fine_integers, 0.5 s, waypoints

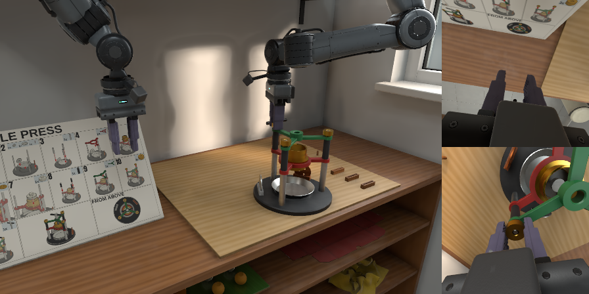R 165 -80 209, 0 0 -100, -92 39 0, 27. L 140 379 237, 0 0 -100, 0 -100 0, 30. Base. Camera -580 556 505, 80 -48 -36, -51 -86 -1
16539,-8044,20936,17298,-26187,32,2675,14042,37920,23743,-31380,43,20,3005,0,0,0

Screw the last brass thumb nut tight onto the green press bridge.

16569,-8064,20914,17297,-26187,31,4553,14042,37905,23832,-31379,42,19,3005,-7,-47,0
